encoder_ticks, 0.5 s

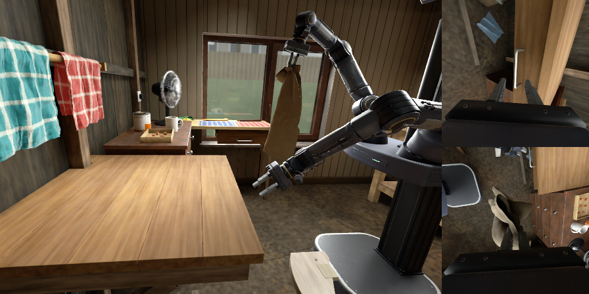R joints 16 21 49 63 -40 100 -66, 499 -230 1253, 21 -1 -98, 98 -4 21, 10. L joints 13 80 25 79 30 -40 22, 697 101 757, 79 -1 -62, 61 -4 79, 41. Torso joints 527. Base. Camera 926 845 1156, -8 -96 -28, -100 8 4
2225,2292,2608,2765,1589,3181,1295,10,2195,2959,2336,2943,2385,1588,2301,41,527,0,0,2048

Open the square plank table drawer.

2232,2307,2608,2739,1583,3184,1244,6,2186,3012,2349,2891,2343,1557,2345,41,527,0,0,2048
